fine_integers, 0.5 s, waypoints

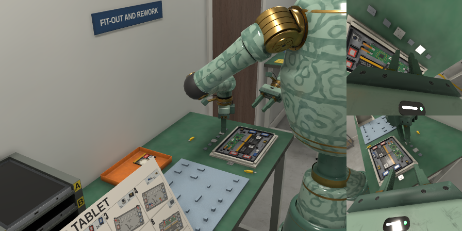R 454 28 105, -27 82 -51, 95 31 0, 50. L 408 226 54, 0 0 -100, 91 -42 0, 24. Base. Camera -778 769 717, 88 -23 -41, -28 -96 -5
45407,2755,10461,-12818,-17794,-7390,5043,40828,22572,5450,-26443,-16911,-56,2400,0,0,0

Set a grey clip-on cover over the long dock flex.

45394,2763,10468,-12815,-17795,-7391,5043,43029,23894,3903,-29460,-10846,-141,2400,23,-2,1
